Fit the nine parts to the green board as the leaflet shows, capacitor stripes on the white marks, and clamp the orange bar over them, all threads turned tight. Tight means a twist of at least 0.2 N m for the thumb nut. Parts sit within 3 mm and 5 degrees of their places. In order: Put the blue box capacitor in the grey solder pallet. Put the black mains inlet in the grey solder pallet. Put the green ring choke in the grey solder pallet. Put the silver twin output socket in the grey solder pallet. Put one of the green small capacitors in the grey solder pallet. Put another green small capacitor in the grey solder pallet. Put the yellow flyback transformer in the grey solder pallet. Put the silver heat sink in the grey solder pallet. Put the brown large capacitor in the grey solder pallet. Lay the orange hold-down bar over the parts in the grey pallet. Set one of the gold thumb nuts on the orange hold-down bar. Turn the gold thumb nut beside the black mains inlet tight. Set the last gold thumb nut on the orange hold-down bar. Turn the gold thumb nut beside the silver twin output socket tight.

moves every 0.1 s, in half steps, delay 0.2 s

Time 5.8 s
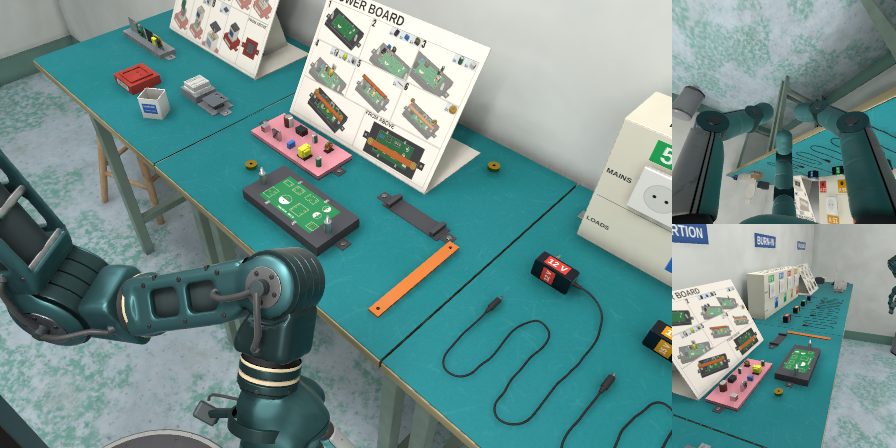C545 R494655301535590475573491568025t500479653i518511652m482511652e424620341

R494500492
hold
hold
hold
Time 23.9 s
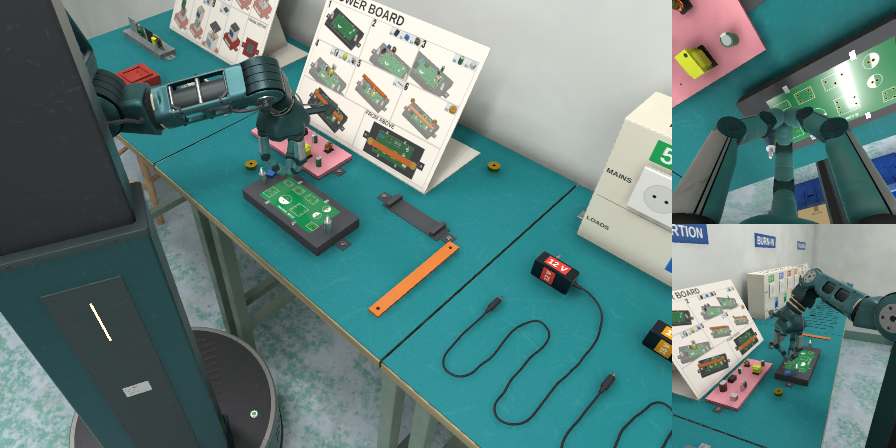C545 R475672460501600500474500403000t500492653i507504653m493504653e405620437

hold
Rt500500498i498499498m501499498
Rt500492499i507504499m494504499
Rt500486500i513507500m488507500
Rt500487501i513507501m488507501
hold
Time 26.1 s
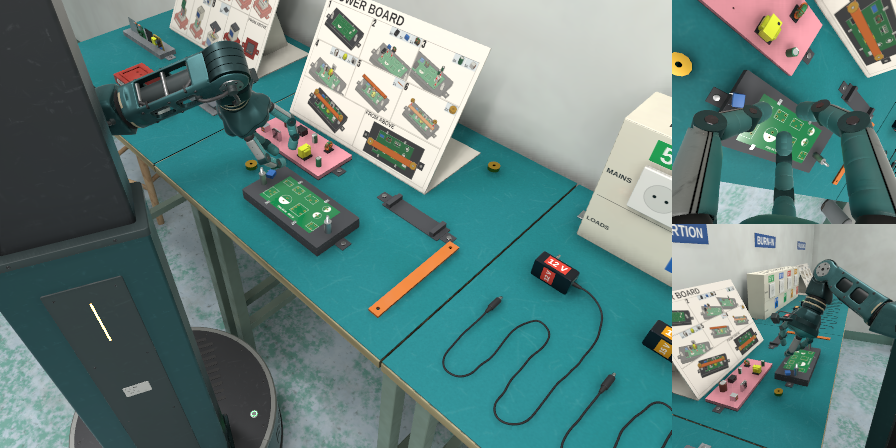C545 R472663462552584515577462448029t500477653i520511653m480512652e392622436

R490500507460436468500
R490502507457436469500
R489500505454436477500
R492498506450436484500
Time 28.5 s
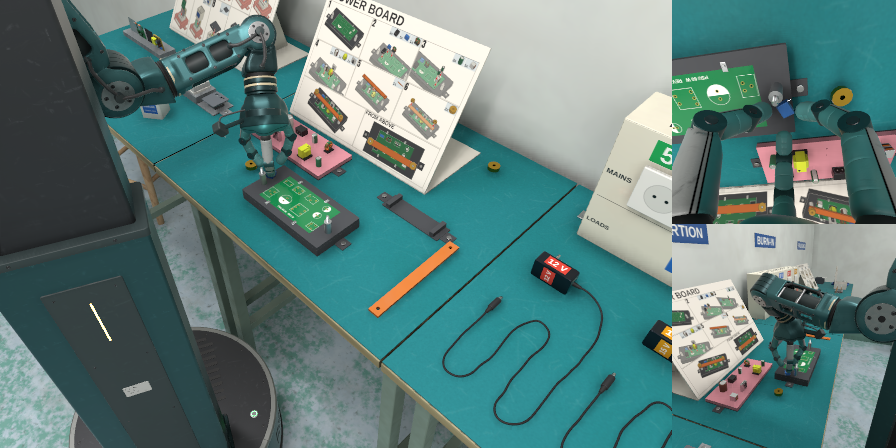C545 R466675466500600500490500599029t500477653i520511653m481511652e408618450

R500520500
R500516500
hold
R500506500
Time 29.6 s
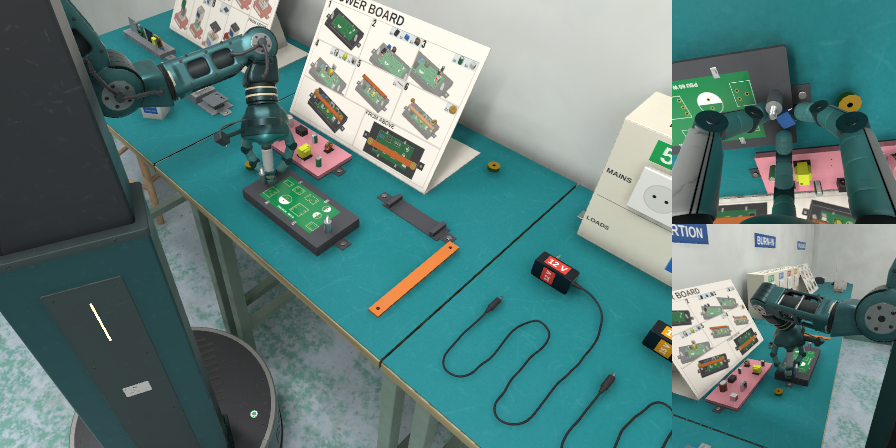C545 R466679466501600500491500600022t500480652i517510652m483510652e408618450

Rt500499500i499500500m501500500
Rt500503499i495497497m504497498
Rt500505497i492495495m508496496
hold
Ri493496496
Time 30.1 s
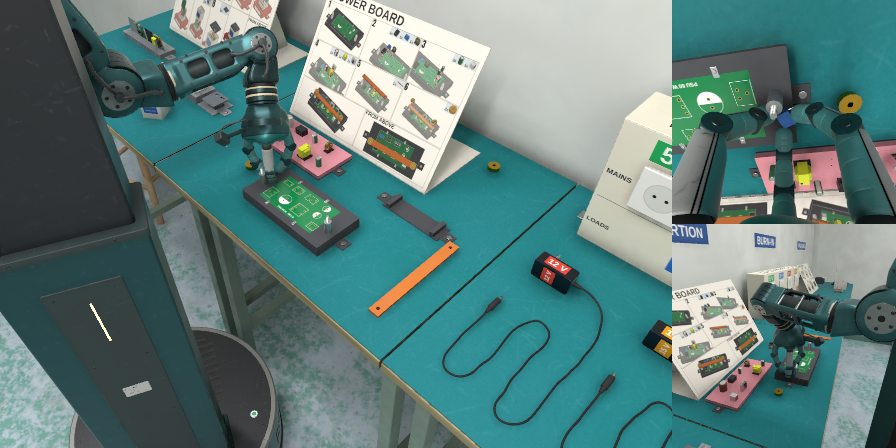C545 R466679466501600500490500600017t500483652i514508652m485509652e408618450

Rm506496497
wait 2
R498500501
R498496501
R500490500
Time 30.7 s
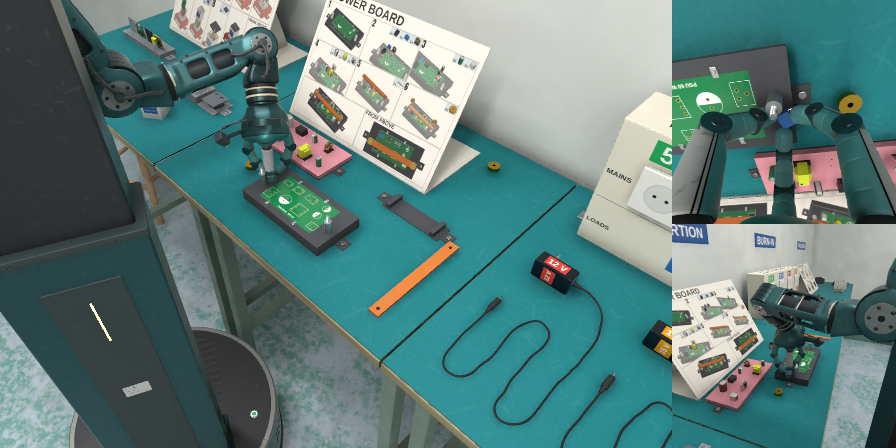C545 R466679466501600500490500600016t500484651i514508652m486508651e408618450

R500486500
R499484498
R499482498
R500488500
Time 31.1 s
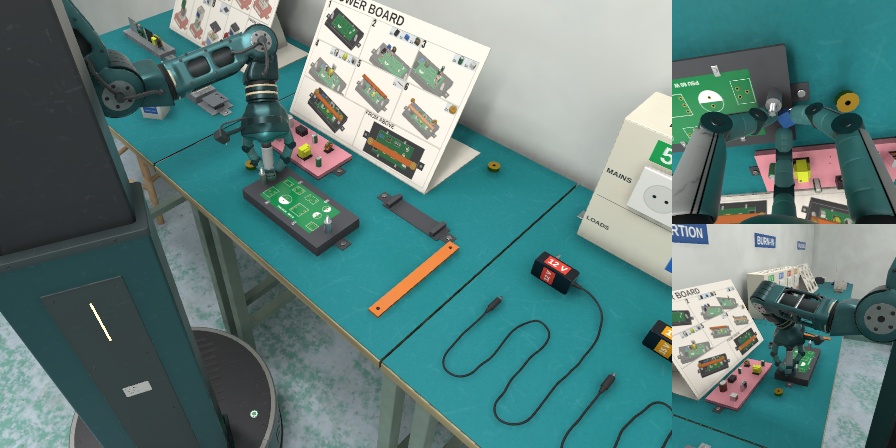C545 R466677466500600500490500600016t500484651i514508652m486508651e408618450

hold
hold
hold
R497486499508506479500
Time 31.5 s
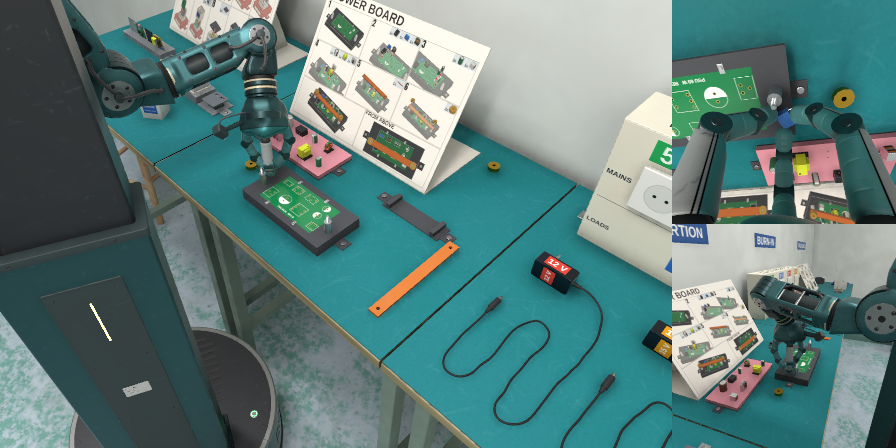C545 R466675466500600500490500600016t500484651i514508652m486508651e408618450

R495472498518514458500
R491464495523522451500
R491462495525526455500
R490466494527532463500
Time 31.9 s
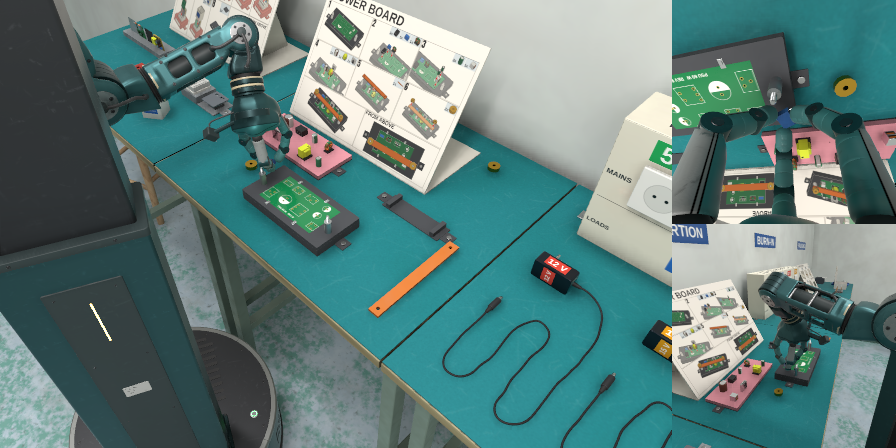C545 R466670466524597509499491600016t500484651i514508652m486508651e397621443

R491472495528538471500
R493482494531542481500
R490492494533544486500
R488498493534546493500
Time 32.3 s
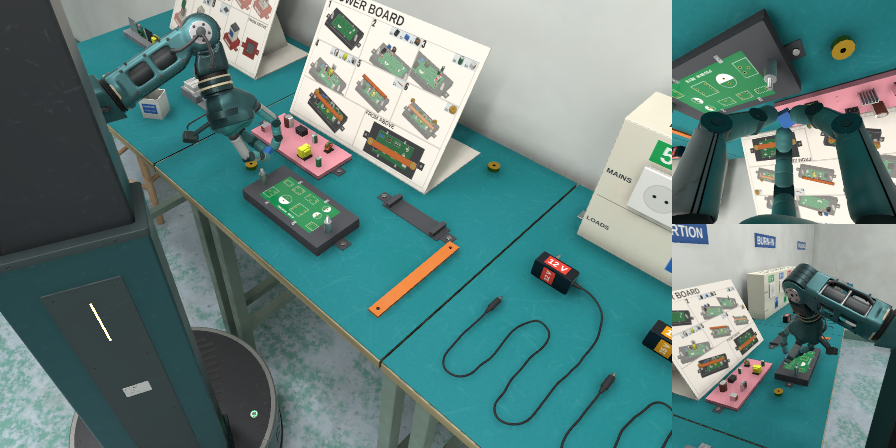C545 R465663465548586518520469593016t500484651i514508652m486508651e386622437

R487498491536546496500
R489500490535544499500
R489502492536544501500
R488500493537544504500
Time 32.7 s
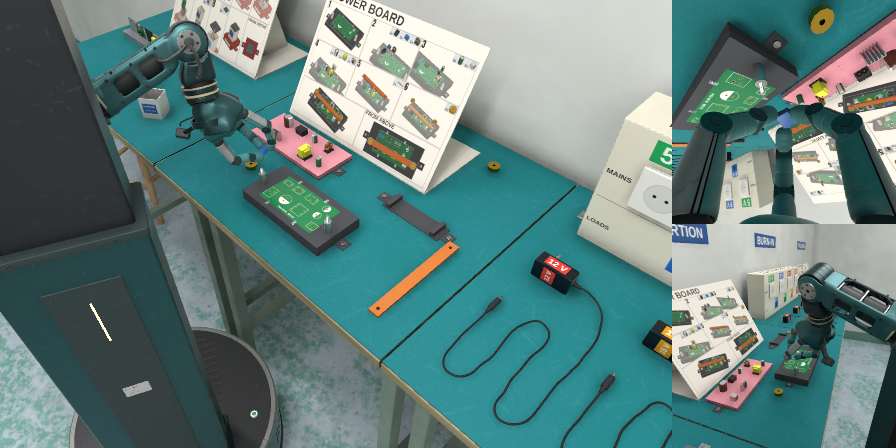C545 R462663464558579521546447571016t500484651i514508652m486508651e380622433

R487500491537544507500
R487500491535544508500
R487500491536544510500
R489500492535544512500
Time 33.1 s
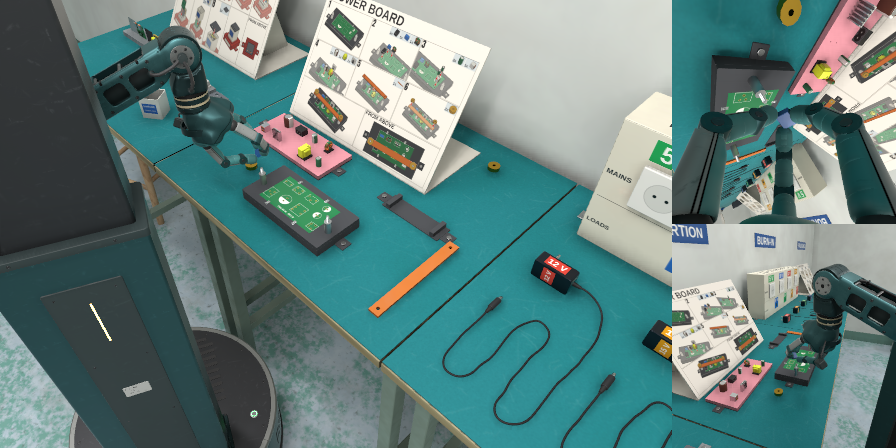C545 R460663462562575521567435536016t500484651i514508652m486508651e376622432

R489500492534542515500
R489500492534542515500
R489500492533544518500
R489500492531546519500
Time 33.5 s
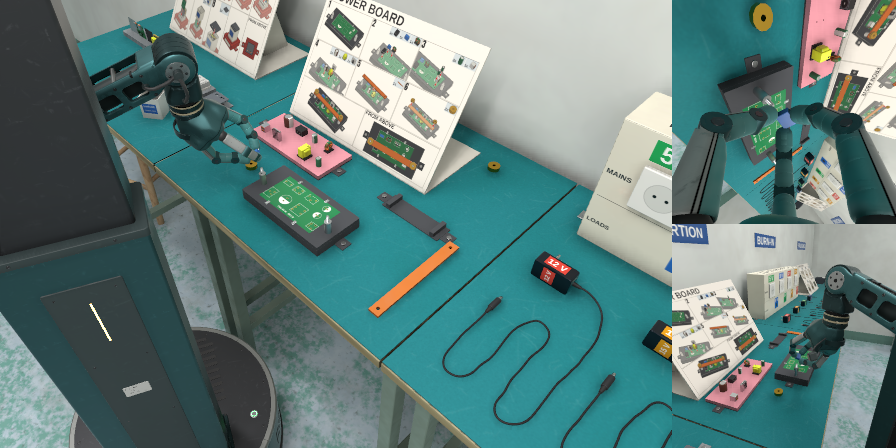C545 R457663460561576521578438496016t500484651i514508652m486508651e373622433

R489500492530544521500
R489500492528544522500t500504499i493495497m506495497
R490500494525546524500i493495497m506495497
R492502493523546525500i494495496m506495497
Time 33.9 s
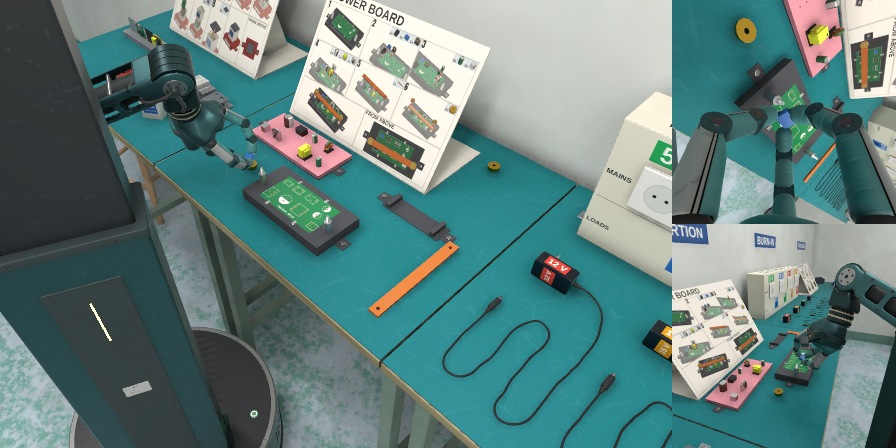C545 R455663458556581518579455458016t500483651i514508652m486508651e372622434

R493506494520546528500i494495496m506495497
R495516494515544533500i494495496m506495497
R496526495509540538500i494495497m506495497
R499536498500534542500i494495497m506495497
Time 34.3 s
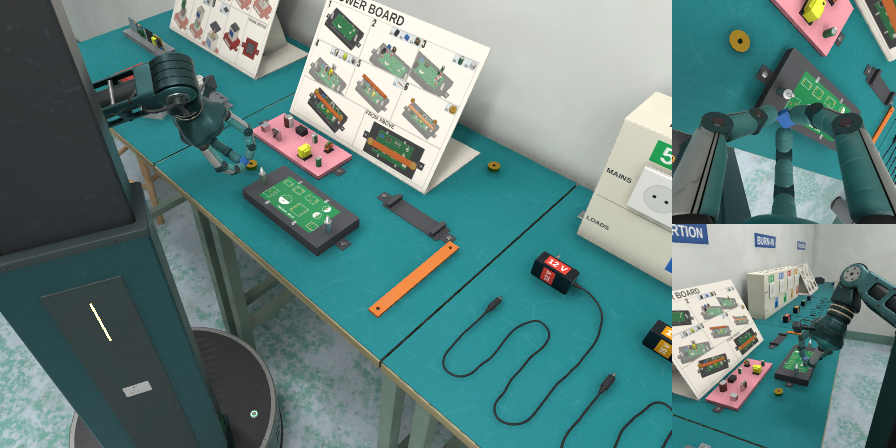C545 R453665457543589513566479428016t500483652i514508652m486508652e375622435

R502542499495530546500i494495497m506495497
R504542500491524551500i494495497m506495497
R504536500487518548500i494495497m506495497
R503522501490510531500t500505498i494495497m505495497
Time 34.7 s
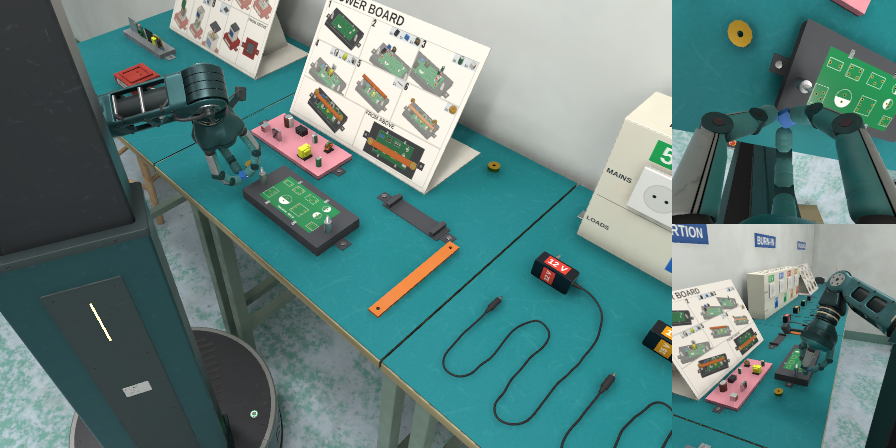C545 R452673456514599504552496415016t500483652i514508652m486508652e388622435

Ri494495497m505495497
Ri494495497m505495497
Ri494495497m506495497
Ri494495497m505495497
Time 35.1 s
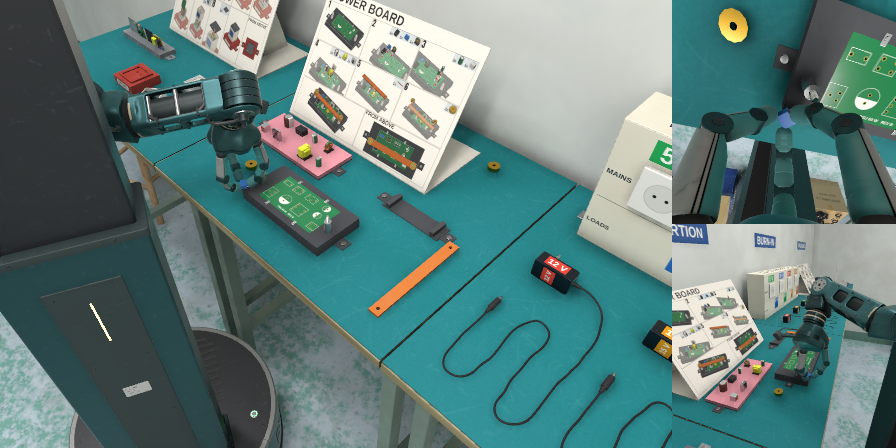C545 R452676456500600500549500413016t500484652i514508652m486508652e395622436

Ri494495496m505495497
R502504499i494495496m505494497
R500512500i494495497m505494497
R500516500i494495497m505494497
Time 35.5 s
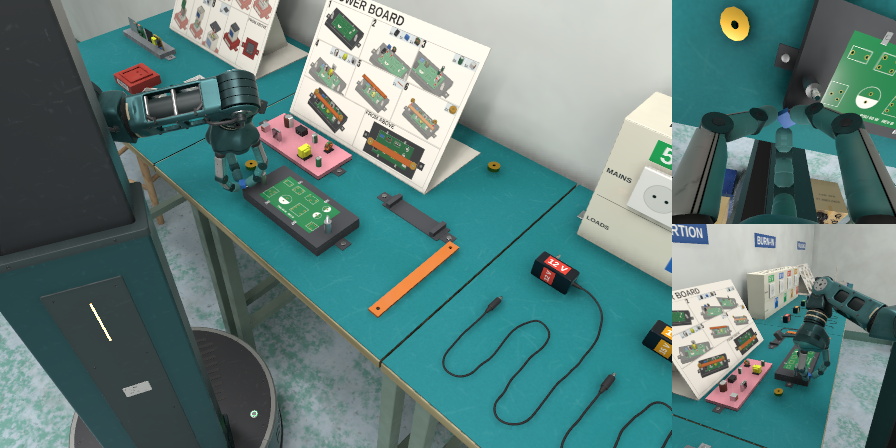C545 R452677456500600500549500413016t500484652i514508651m486508652e395622436

R498512501i494495497m505494497
R500506500i494495497m505494497
Ri494495497m505494497
Ri494495497m505494497
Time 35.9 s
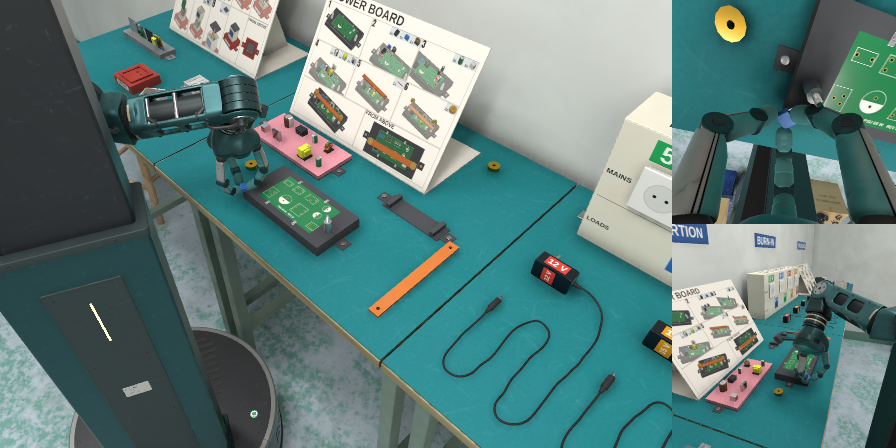C545 R452679456500600500549500413016t500484652i514508651m486508652e395622436

Ri495495497m505494497
Ri495495497m505494497
Rt500502499i497498499m503497499
R500500500t500499500i500500501m501500500
Ri501500500m499500500
R500498500t500499500i501501500m499501500
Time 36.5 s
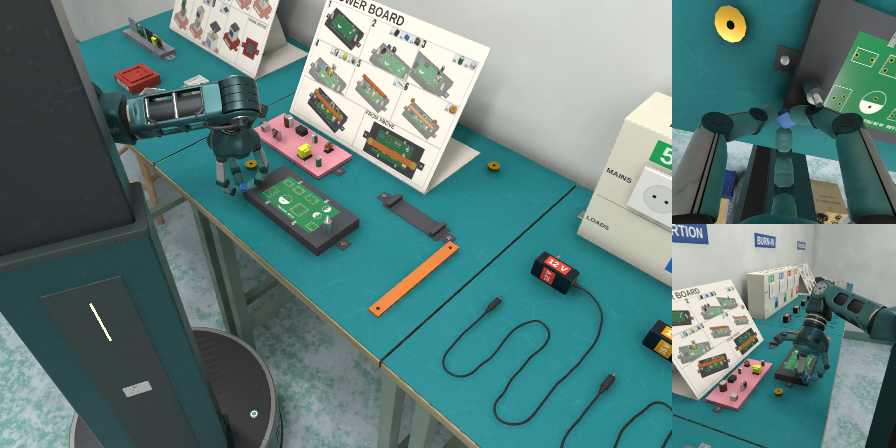C545 R452679456500600500549500413017t500483652i514508652m485509652e395622436

Rt500498500i502501500m498501500
Rt500497500i503501500m498501500
Rt500497500m498501500
Rt500497500i503502500m498501500
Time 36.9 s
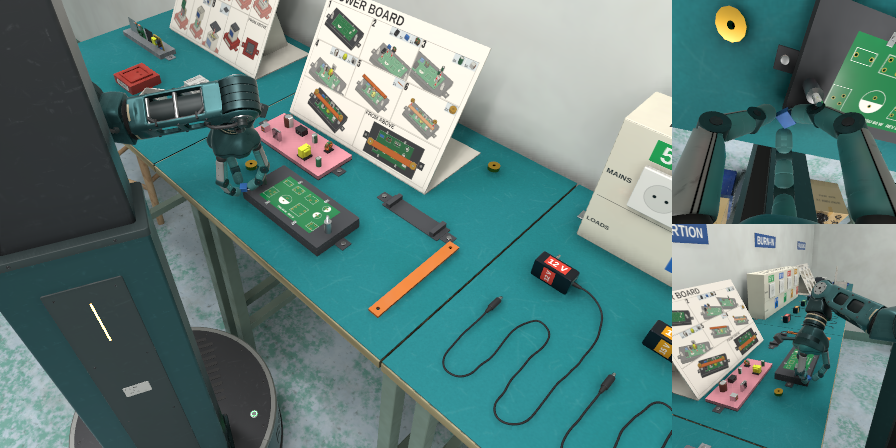C545 R452678456500600500549500413022t500480652i516509652m483510652e395622436

Rm498501500
hold
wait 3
R500484500501500497500
R500468500503500492500
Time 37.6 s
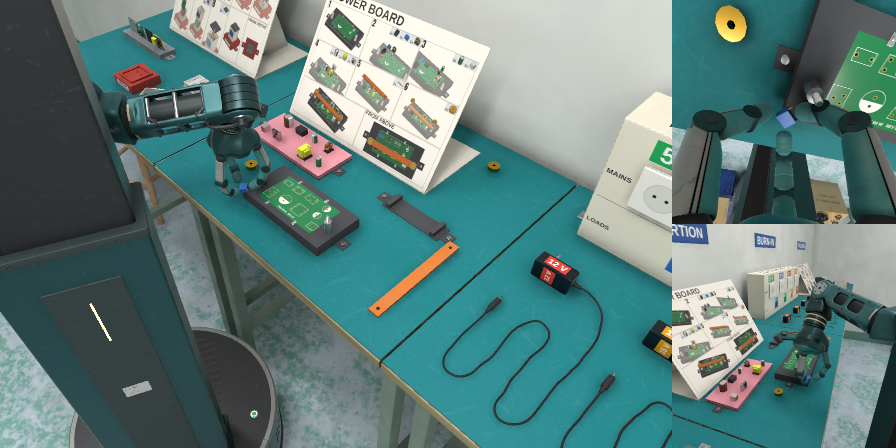C545 R452678456500600500549500413028t500477652i519511652m481511652e395622436

R497452499508500479500
R495444498511500466500
R493438499512500459500
R493442499513500461500
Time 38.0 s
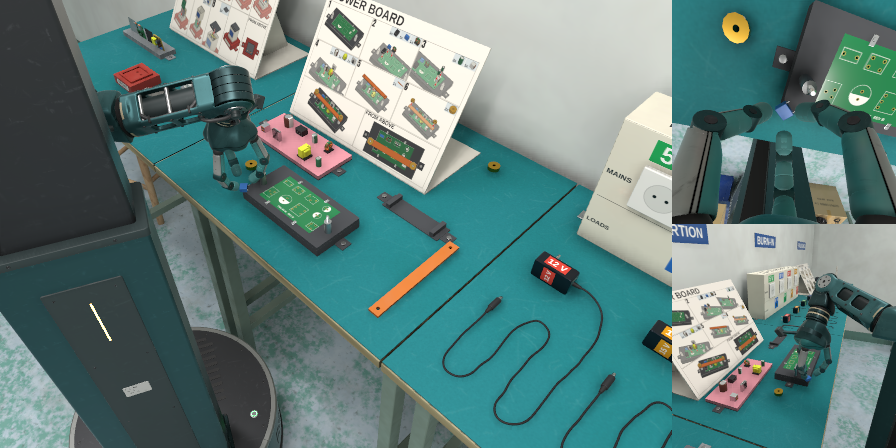C545 R452671456511599503549498413028t500477652i519511652m481511652e387622435

R496462500508500474500
hold
hold
hold
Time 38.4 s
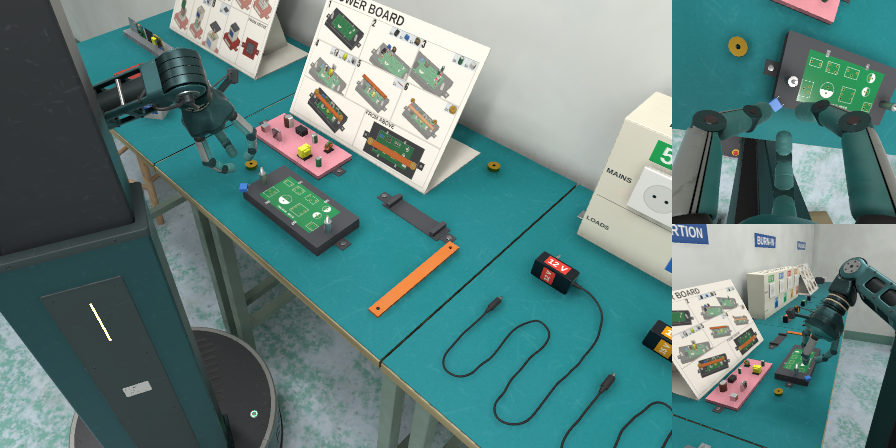C545 R452661456533594510548493412028t500477652i519511652m481511652e378622435

hold
hold
R498500501
R498500505 B498500501
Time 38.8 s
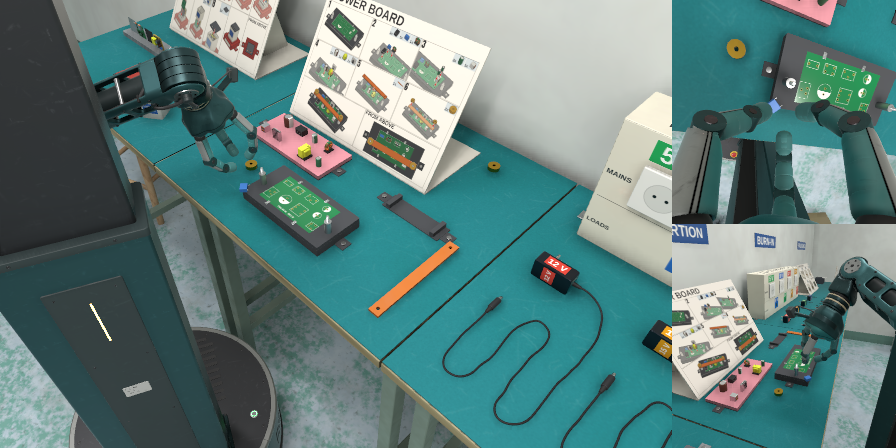C545 R452661456533594510548493412028t500477652i519511652m481511652e378622435

R498500510 B495500501
R495500513 B492500501
R494500516 B489500502
R492500519 B487500502
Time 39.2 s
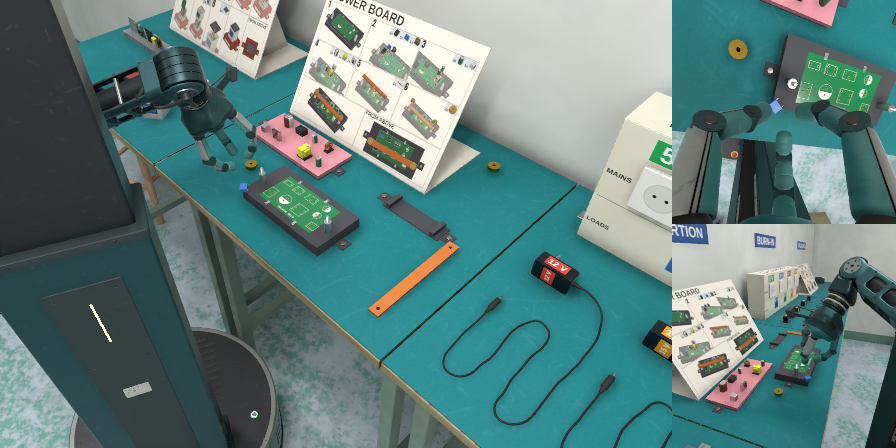C545 R452661457533594510548492412028t500477652i519511652m481511652e378622433

R491500522 B486500503
R491500524502502499500 B486500502
R491500528 B485500503
R491500528 B484500502
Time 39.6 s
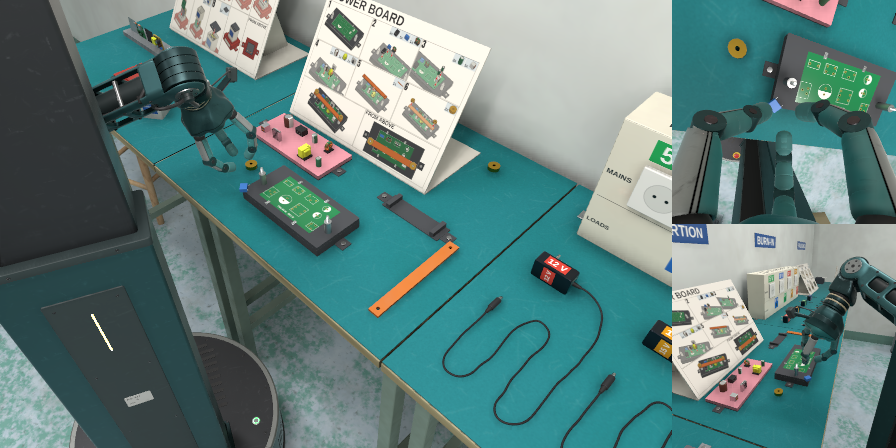C545 R452661456533594510548492413028t500477652i519511652m481511652e378622427

R492500526 B485500503
R492500521 B486500502
R492500519 B487500502
R493500519500502500500 B489500501
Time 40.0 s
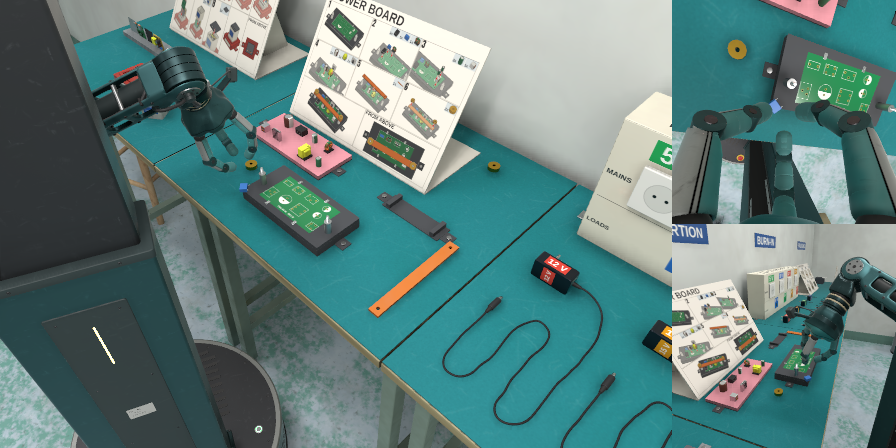C545 R452661456533594510548493413028t500477652i519511652m481511652e379622420

R496500515 B492500501
R496500511 B495500501
hold
hold
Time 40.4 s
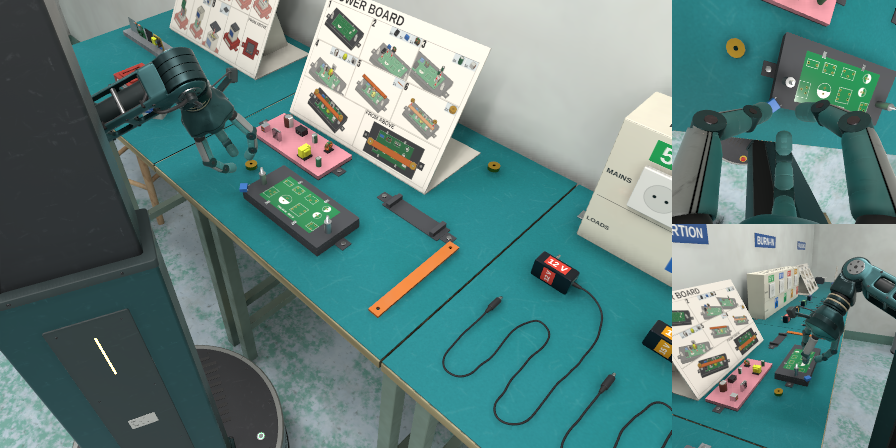C545 R452661456533594510547493412028t500477652i519511652m481511652e380622416

R498500501498496496500
R498498501489472481500t500501499i499499499m502499499
R497494499479446466500t500505499i494497498m506496498
R496494500470432459500t500501500i499500500m501499500
